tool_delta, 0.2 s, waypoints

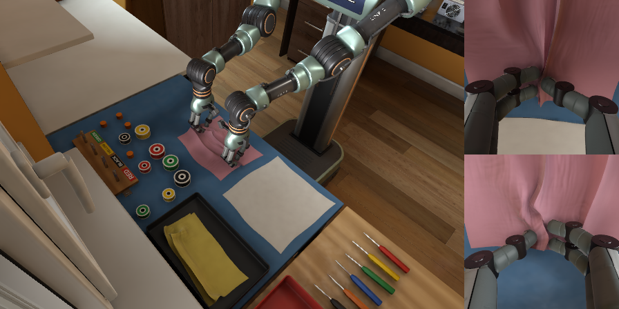R -60 820 805, 2 100 -2, -73 0 -68, 12, tips 0 -14 144, 12 15 145, -12 15 146. L 56 822 655, 0 100 0, 73 0 68, 2, tips 0 8 140, 12 -10 143, -12 -12 143. Base. Camera 837, 4 77 63, 100 -5 0

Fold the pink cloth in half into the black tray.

R500499501500500500488t500520490i500483493m500482493 L500500501500500500498t500483491i500515492m500515493 B500500500
